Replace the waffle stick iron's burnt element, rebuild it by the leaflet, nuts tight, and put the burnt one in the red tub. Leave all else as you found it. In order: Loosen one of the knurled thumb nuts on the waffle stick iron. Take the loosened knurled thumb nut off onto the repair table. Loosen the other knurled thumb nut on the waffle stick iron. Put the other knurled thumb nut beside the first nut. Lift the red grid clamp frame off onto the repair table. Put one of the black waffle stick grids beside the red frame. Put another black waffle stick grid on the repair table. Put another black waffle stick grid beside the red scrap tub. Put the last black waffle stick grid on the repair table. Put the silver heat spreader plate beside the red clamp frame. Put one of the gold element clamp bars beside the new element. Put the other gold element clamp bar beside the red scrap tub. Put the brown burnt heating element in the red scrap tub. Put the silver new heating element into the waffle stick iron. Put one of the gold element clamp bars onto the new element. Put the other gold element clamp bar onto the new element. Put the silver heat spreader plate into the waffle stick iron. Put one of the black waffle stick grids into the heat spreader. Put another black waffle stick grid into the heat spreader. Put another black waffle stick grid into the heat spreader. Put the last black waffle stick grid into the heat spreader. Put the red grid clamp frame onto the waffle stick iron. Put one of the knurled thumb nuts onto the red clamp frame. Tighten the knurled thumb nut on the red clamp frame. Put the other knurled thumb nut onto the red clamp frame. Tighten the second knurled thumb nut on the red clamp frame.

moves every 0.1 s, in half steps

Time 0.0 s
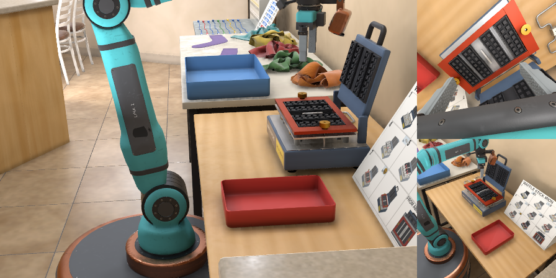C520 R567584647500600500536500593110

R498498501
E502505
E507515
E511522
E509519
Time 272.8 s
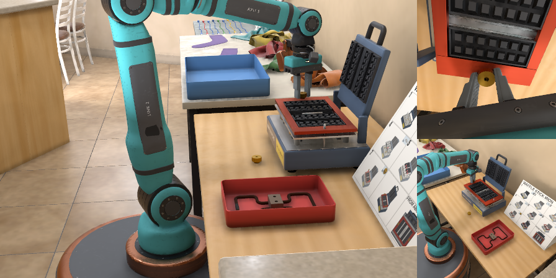C520 R569624679500600500406500466027

R496498498500638500500
R497498497500638500500
R498498498500638500500
R498498498500640500500
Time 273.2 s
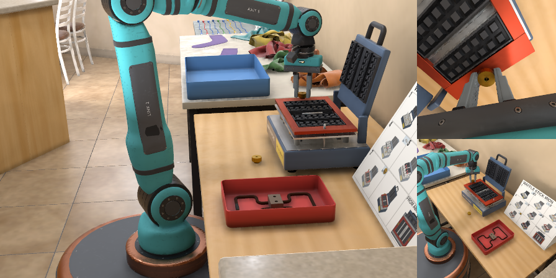C520 R569624679500600500410500543027

R497498499500640500500
R496498498500640500500
R497498497500638500500
R497498498500638500500
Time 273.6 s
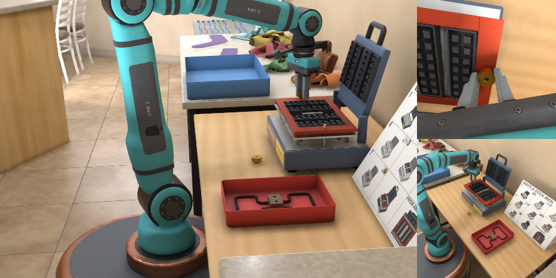C520 R569624679500600500459500591027

R496498498500638500500
R496498499500638500500
R496498498500640500500
R498498498500640500500
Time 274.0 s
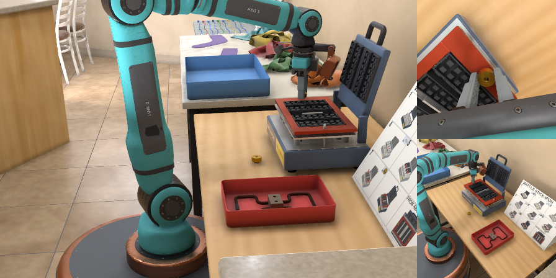C520 R569624679500600500546500589027

R497498499500640500500
R497498499500638500500
R496498499500638500500
R497498498500638500500
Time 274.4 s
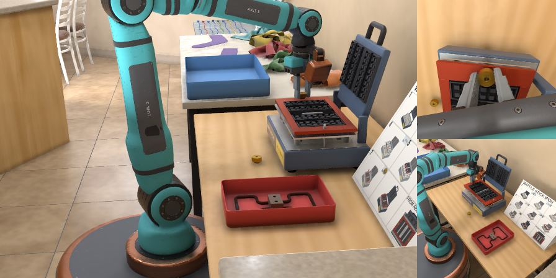C520 R569624679500600500595500530027

R496498498500638500500
R498498500500640500500
R498498498500632500500
R498498498500596500500
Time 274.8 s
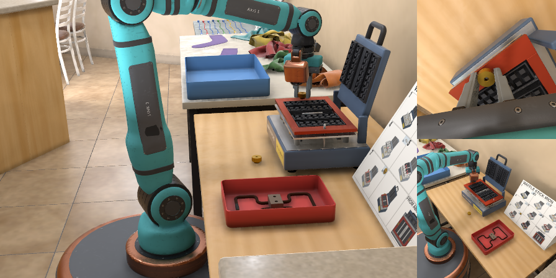C520 R569624679500600500589500454027

hold
hold
hold
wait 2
R497498500500500500510
